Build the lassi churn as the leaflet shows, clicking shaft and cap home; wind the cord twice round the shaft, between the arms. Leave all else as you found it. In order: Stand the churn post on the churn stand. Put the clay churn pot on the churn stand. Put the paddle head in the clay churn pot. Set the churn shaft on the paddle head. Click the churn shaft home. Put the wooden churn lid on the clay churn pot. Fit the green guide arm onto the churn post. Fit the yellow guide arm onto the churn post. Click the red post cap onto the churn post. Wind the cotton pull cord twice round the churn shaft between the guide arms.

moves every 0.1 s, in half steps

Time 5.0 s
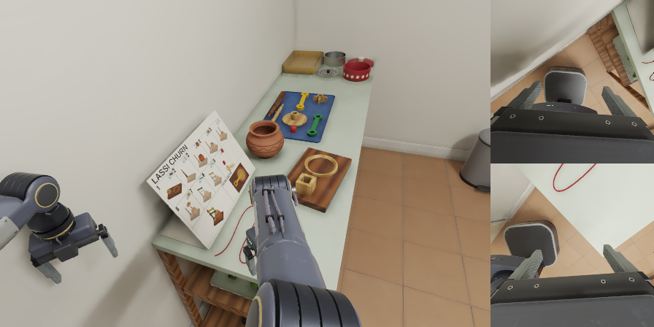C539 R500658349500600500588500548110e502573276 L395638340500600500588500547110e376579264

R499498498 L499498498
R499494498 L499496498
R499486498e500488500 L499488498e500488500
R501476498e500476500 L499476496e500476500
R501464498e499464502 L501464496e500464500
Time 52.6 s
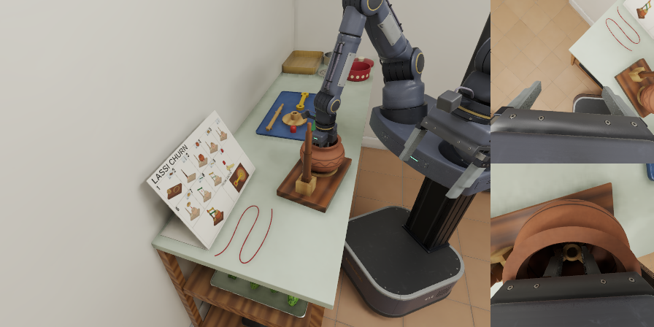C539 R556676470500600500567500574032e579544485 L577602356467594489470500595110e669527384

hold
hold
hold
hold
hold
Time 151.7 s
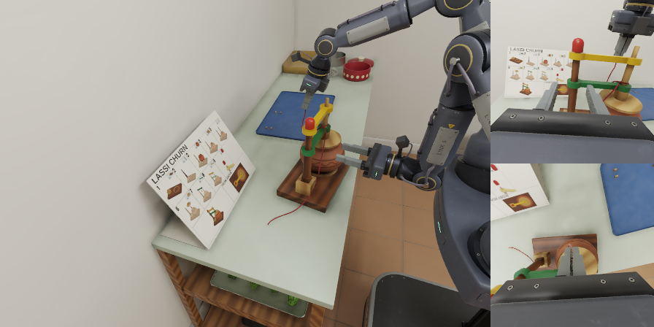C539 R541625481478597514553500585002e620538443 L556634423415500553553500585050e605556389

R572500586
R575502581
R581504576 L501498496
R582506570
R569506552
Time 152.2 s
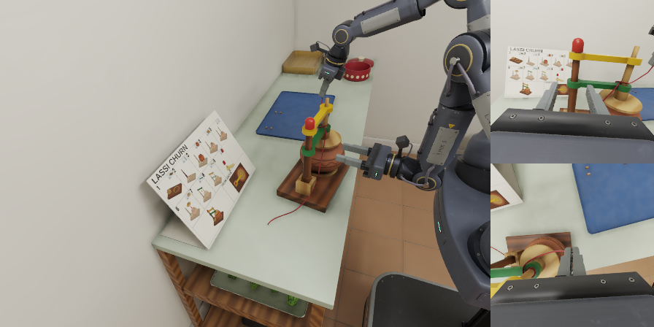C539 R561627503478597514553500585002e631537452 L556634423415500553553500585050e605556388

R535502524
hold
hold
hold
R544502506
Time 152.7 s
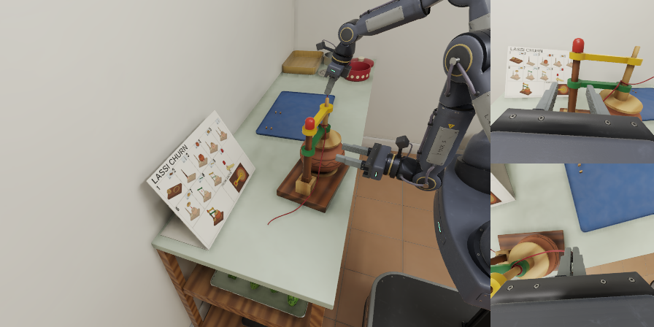C539 R565627507478597514553500585002e633537454 L556634423415500553553500585050e605556388

R587506509
R602502484
R593498449
R580498420
R569498409
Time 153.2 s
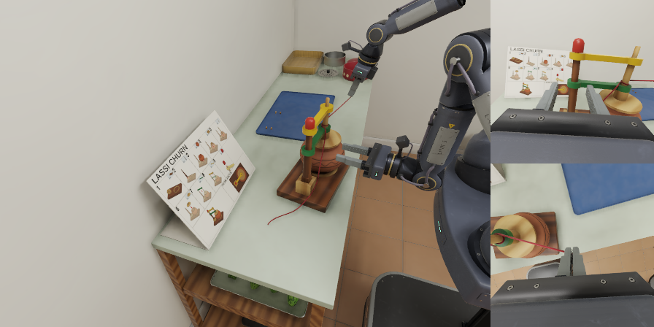C539 R588628499477596514553500585002e652529448 L556634423415500553553500585050e605556388

R554498401
R543498396
R526498391
R510498387
R494498384
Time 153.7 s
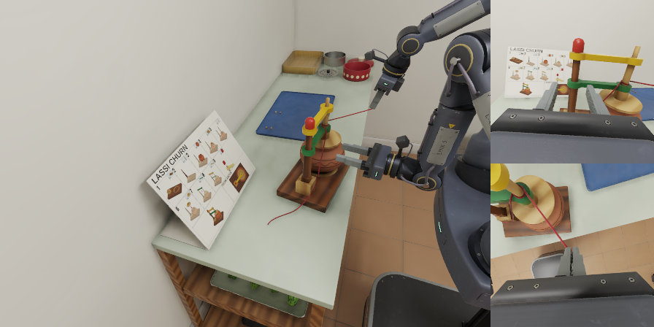C539 R597628472478596514553500585002e670526441 L556634423415500553553500585050e605556389

R481498387
R465500395
R451500399
R432498409
R417498423
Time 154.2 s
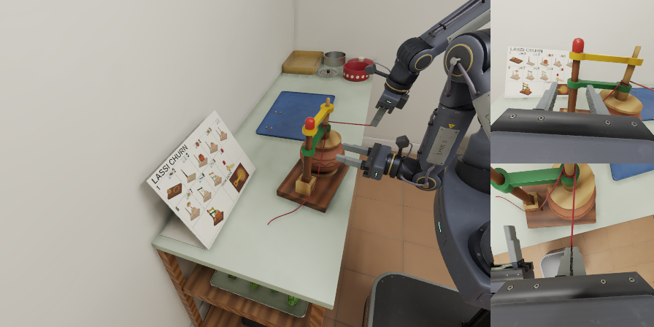C539 R587628445478597514553499585002e662525440 L556634423415500553553500585050e605556389

R404498451
R396498478 L502498501
R393498496e405512482 L510498517
R397498505 L517498536
R417496506 L522496556
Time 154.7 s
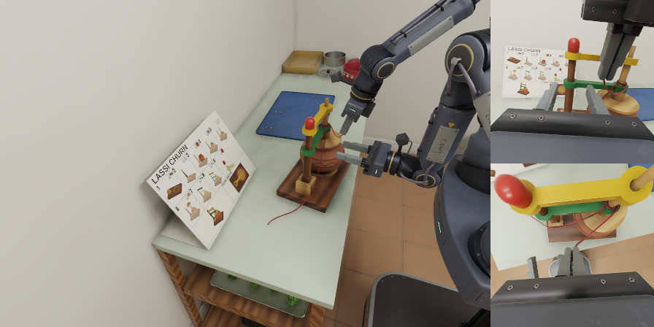C539 R560628439479597514553500584002e637528436 L557634427415500553553500585050e606556389

R441498504 L520496572
R471498500 L496496567
L469496554
L459496536
L462496525
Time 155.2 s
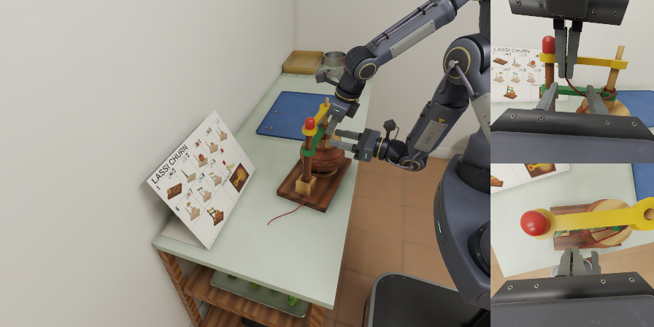C539 R552628440478597514553500585002e631530435 L554633443415500553553500585050e606558390

L478496511
hold
L501498498
hold
R501498498 L501500496500500500460
L498498491500500500460
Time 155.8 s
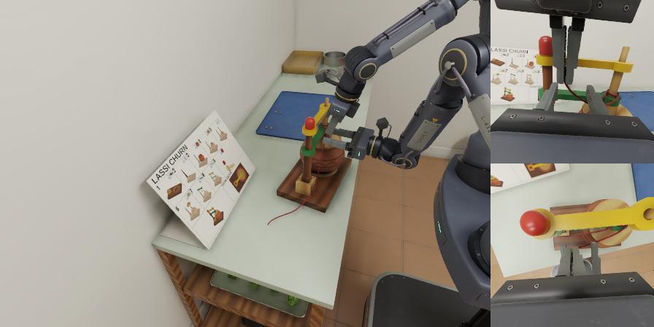C539 R552628440478597514553500585002e631530435 L551633444415500553553500585050e604558390

L495498488500500500460
L493498488
L493498488502500501460
L496498491502500501471
hold
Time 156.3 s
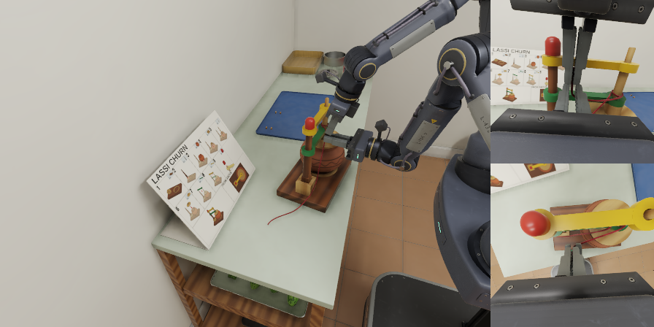C539 R552628440478597514553500585002e631530435 L549633442415500553553500585010e603558390

hold
hold
hold
hold
R501498498500500500540
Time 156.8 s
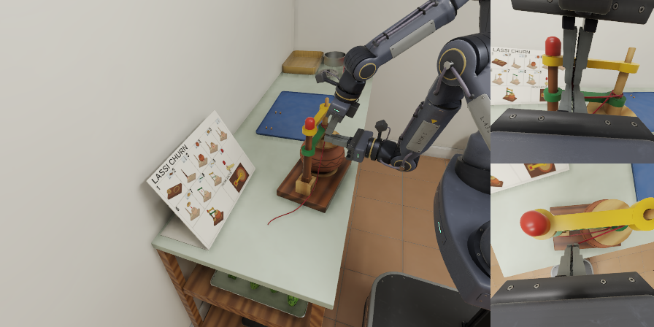C539 R552628440478597514553500585002e631530435 L549633442415500553553500585002e603558390

R501498498500500500540
R502498499500500500540
R503498497500500500534
hold
hold
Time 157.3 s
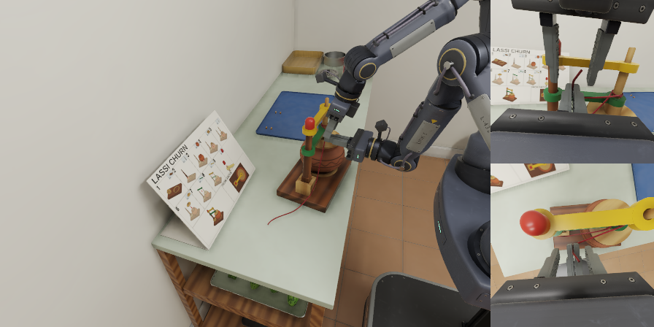C539 R552628440478597514553500585045e631530436 L549633442415500553553500585002e603558390

R502490501 L501502504
R503474503 L502508517
R503456513 L496512530
R498442529 L487512538
R486448544 L473508538
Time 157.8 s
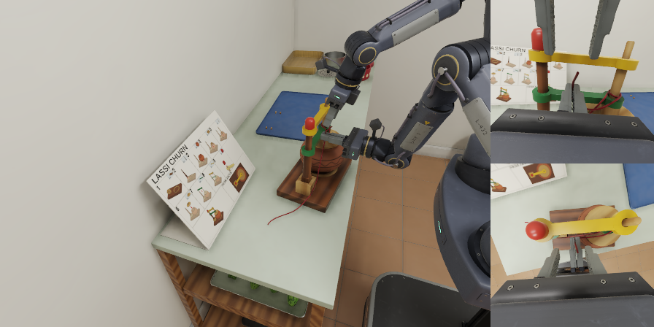C539 R552620444478597514553500585045e635529437 L548635448415500553553499585002e603562392

R463468558 L458504538
R444490559 L447498535
R432502550 L445492533
R435506534502500501500 L453484527
R449508521 L465480522
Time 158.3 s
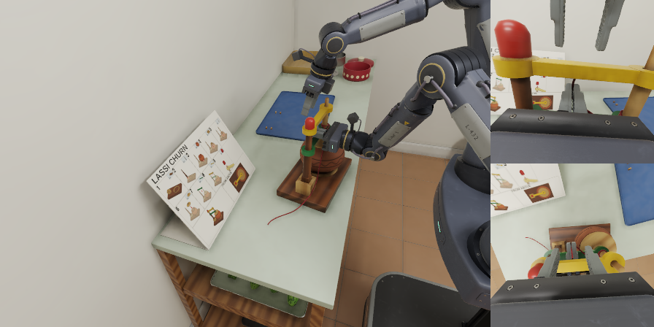C539 R537617458479597513553500585045e624535440 L535635458415500553553500585002e597565392

R468506510 L477482515
R487502503 L491490504
hold
hold
hold
R506520493 L501498498
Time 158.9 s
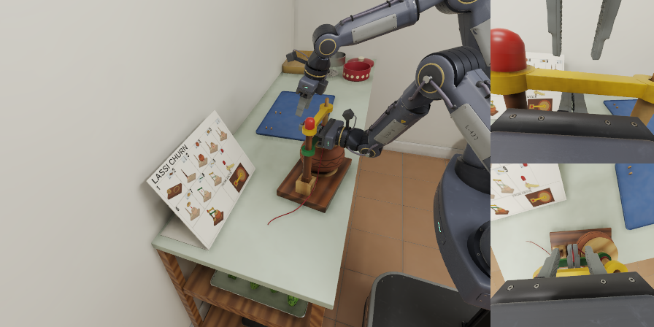C539 R533618459478597514553500585045e620537441 L532633460415500553553500585002e595565392

R511540491
R513550491
R510544492
R506528493
R504510495
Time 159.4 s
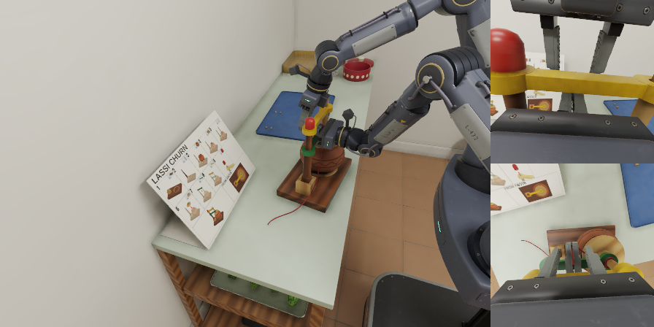C539 R535629458478597514553500585045e618538441 L532633460415500553553500585002e595565392

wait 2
R501496496500500500460
R501498496500500500460
R501498496500500500460
hold
R501498498
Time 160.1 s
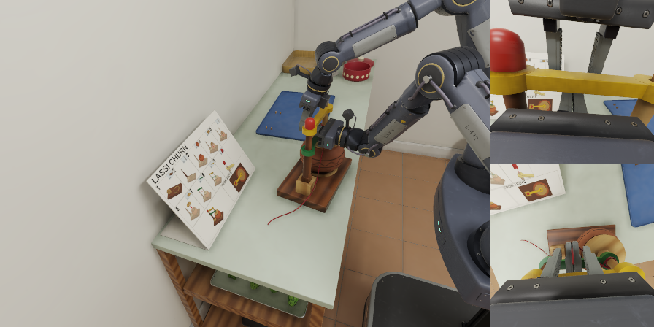C539 R535629458478597514553500585031e618538441 L532633460415500553553500585002e595565392

R501498498500500500469
hold
hold
hold
hold
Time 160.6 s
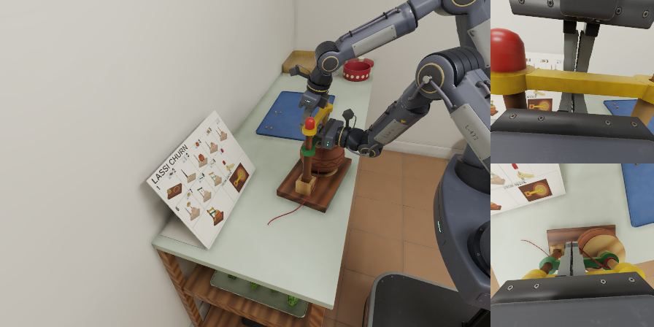C539 R535629458478597514553500585002e618538441 L532633460415500553553500585002e595565392

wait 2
L502498499500500500540
L502498499500500500540
L501498498500500500540
L501498496500500500540
L501498496500500500540
L501498496500500500530
